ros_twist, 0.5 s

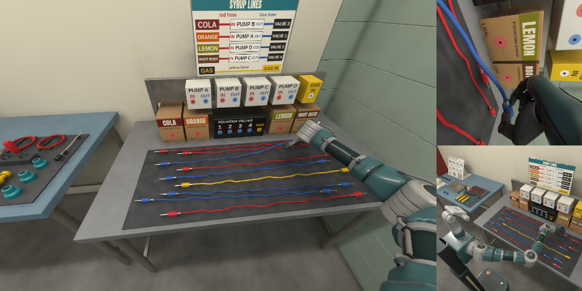R 685 -516 90, 10 -71 -70, 99 3 11, 5, tips 20 32 108, 18 59 108, 6 45 63, -10 42 57, -22 42 51. Base. Head -6 41. Camera 136 -12 567, 75 -8 -66, -10 -99 0

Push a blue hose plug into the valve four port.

twist: {linear: {x: 0.002, y: -0.002, z: -0.003}, angular: {x: 0.00, y: 0.00, z: 0.00}}
gripper: {position: 0.000}
thumb: {thumb_x: 0.000, thumb_y: 0.000, thumb_z: 0.000}
index: {index_x: 0.000, index_y: 0.000, index_z: 0.000}
middle: {middle_x: 0.000, middle_y: 0.000, middle_z: 0.000}
ring: {ring_x: 0.000, ring_y: 0.000, ring_z: 0.000}
little: {little_x: 0.000, little_y: 0.000, little_z: 0.000}
cmd_vel: {linear: {x: 0.093, y: -0.090}, angular: {z: -0.004}}
head: {pan: 0.00, tilt: 0.00}
